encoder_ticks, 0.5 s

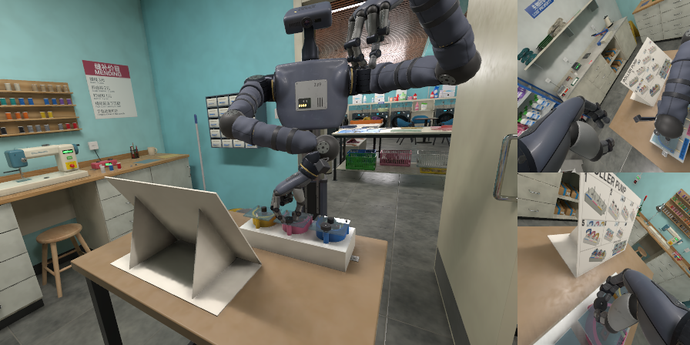R joints 67 9 -95 78 56 -113 158, 502 -75 114, 0 0 -100, 6 -100 0, 19, tips 15 29 124, 24 62 125, 6 63 125, -10 43 56, -22 42 50. L joints 85 30 -47 89 80 -94 5, 572 102 501, 0 0 -100, -65 76 0, 25, tips 15 -27 124, 24 -67 125, 6 -66 125, -10 -40 66, -21 -39 59. Torso joints 870. Base. Camera 1137 -20 415, -95 -20 -25, -19 98 -7
2812,2146,971,2939,2682,764,3850,19,15,29,124,24,62,125,6,63,125,-10,43,56,-22,42,50,3015,2385,1514,3065,2957,982,2103,25,15,-27,124,24,-67,125,6,-66,125,-10,-40,66,-21,-39,59,870,0,0,2048

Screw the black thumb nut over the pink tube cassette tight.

2813,2148,970,2944,2680,765,3848,22,15,27,124,24,64,125,6,65,125,-10,43,55,-21,42,50,3015,2385,1514,3066,2957,982,2103,25,15,-26,125,24,-67,125,6,-66,125,-10,-41,65,-21,-39,59,870,0,0,2048
